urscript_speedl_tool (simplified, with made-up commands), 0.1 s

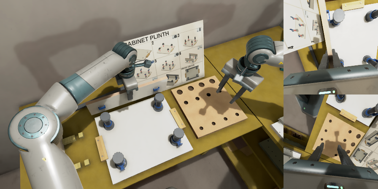R 360 638 403, 0 100 0, -63 0 78, 60. L -66 680 431, -1 100 0, 37 0 -93, 14. Base. Camera 817, -1 84 54, 100 1 0

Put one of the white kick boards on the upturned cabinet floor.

right: speedl(in_tool([0.000, 0.000, 0.000, 0.00, 0.00, 0.00]), a=5)
right: rq_move(136)
left: speedl(in_tool([-0.003, 0.001, 0.036, 0.00, 0.00, 0.00]), a=5)
left: rq_move(255)
set_base([0.000, 0.000, 0.00])
